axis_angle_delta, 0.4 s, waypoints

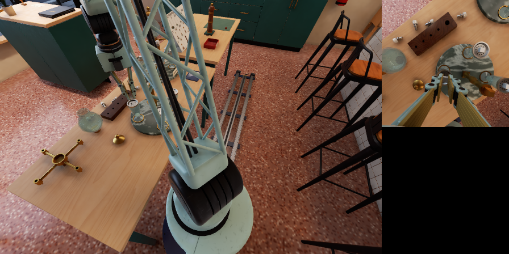R 539 -332 200, 0 -2 -100, -69 -73 1, 15. Base. Camera 9 140 727, 24 -58 -78, -93 -38 0

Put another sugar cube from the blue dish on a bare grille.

position: 0.0 0.6 -0.8; rotation: 0.96 -0.11 -0.26 1.0; gripper: 1.0
base: 0.0 0.0 0.0
